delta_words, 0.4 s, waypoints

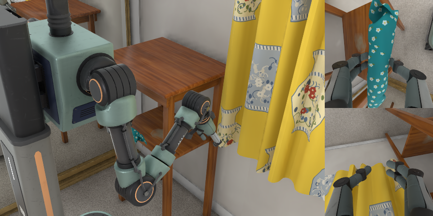R 182 790 1101, 30 87 39, -60 -15 79, 33, tips 0 -26 145, 12 25 146, -12 24 146. L -166 930 1380, 53 82 21, -64 55 -53, 41, tips 0 29 145, 12 -29 147, -12 -29 146. Base. Camera 1569, 0 51 86, 100 -1 0

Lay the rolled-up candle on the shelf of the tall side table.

R away 1 open 1i500500500m500500500 L right 96 down 42 away 53 tipnear 2 tipleft 2 close 14t500482494i500515497m500515496 B500500500
